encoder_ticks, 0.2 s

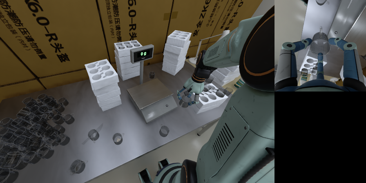R joints 39 3 117 7 54 -36, 289 -234 1034, -1 1 -100, 99 -13 -1, 52, tips 0 -34 146, 30 17 146, -29 17 146. Torso joints 257. Base. Head -22 47. Camera 48 180 1505, 63 -26 -73, -38 -93 0
2497,2081,3383,2130,2664,1639,52,0,-34,146,30,17,146,-29,17,146,257,0,0,2048,1796,2582

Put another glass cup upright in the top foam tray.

2577,2145,3283,2136,2699,1776,37,0,-18,141,10,6,138,-10,7,138,257,0,0,2048,1797,2583
